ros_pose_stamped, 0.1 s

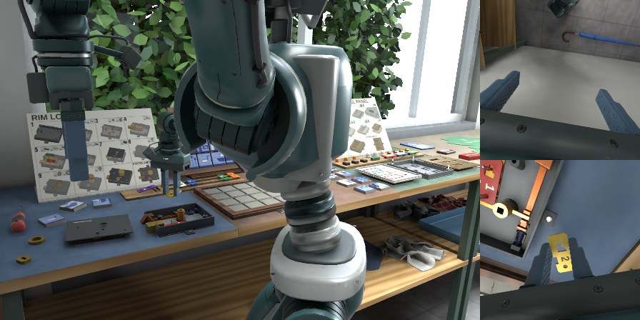R 391 -307 62, 0 0 -100, 99 -11 0, 25. L 252 299 319, -1 -1 -100, -64 76 0, 110. Base. Camera -84 737 452, 24 -94 -25, -97 -25 2
right_pose: {position: {x: 0.3911, y: -0.3074, z: 0.0621}, orientation: {x: 0.745, y: 0.667, z: 0.000, w: 0.002}}
right_gripper: {position: 0.0253}
left_pose: {position: {x: 0.2517, y: 0.2992, z: 0.3188}, orientation: {x: 0.343, y: -0.939, z: 0.001, w: 0.006}}
left_gripper: {position: 0.1100}
base: {forward: 0.0000, left: 0.0000, turn_left: 0.000}

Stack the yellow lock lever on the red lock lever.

right_pose: {position: {x: 0.3713, y: -0.2654, z: 0.0618}, orientation: {x: 0.820, y: 0.572, z: 0.000, w: 0.002}}
right_gripper: {position: 0.0003}
left_pose: {position: {x: 0.2518, y: 0.2993, z: 0.3191}, orientation: {x: 0.343, y: -0.939, z: 0.002, w: 0.006}}
